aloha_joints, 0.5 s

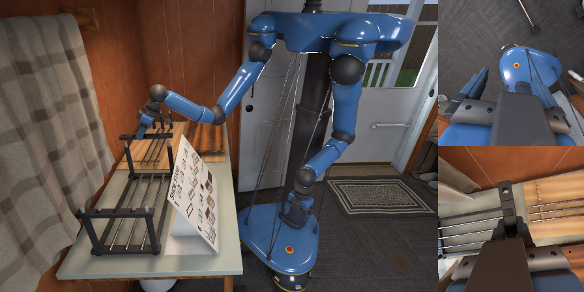R joints 9 35 92 -13 -100 22, 676 -360 1027, 39 -29 -87, -59 -80 0, 27. L joints 6 -32 115 0 -83 0, 232 231 713, 0 0 -100, 10 -100 0, 94. Torso joints 675. Base. Camera 995 657 1549, -52 -69 -50, -79 61 -1
[0.101, -0.550, 2.002, -0.001, -1.454, -0.002, 1.00, 0.156, 0.607, 1.602, -0.229, -1.746, 0.388, 0.29, 0.675, 0.000, 0.000, 0.000]

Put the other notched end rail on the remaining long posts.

[0.099, -0.548, 1.999, -0.001, -1.454, -0.001, 1.00, 0.157, 0.565, 1.606, -0.241, -1.688, 0.391, 0.00, 0.675, 0.000, 0.000, 0.000]
